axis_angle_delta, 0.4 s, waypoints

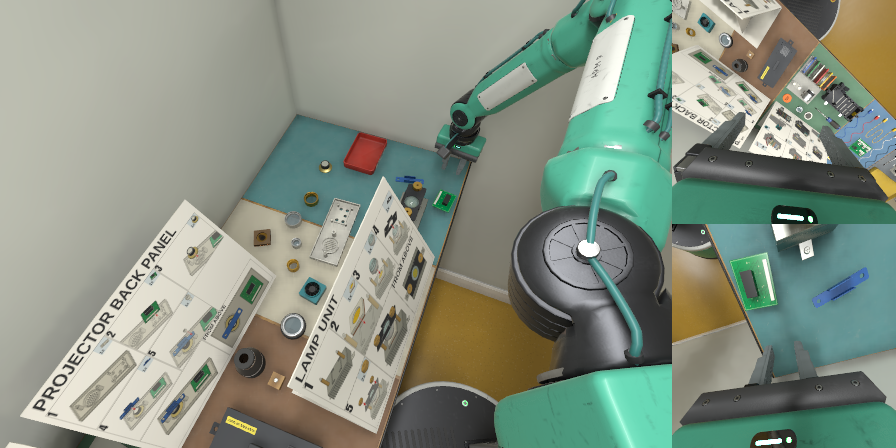R -39 -759 44, -1 0 -100, 82 -58 0, 30. L 551 -82 473, 0 0 -100, 0 100 0, 110. Base. Camera 286 -143 853, 1 -50 -86, -99 8 -6

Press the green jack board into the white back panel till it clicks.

right position: 2.1 5.9 2.4
left position: 0.0 0.1 0.0
base: 0.0 0.0 0.0
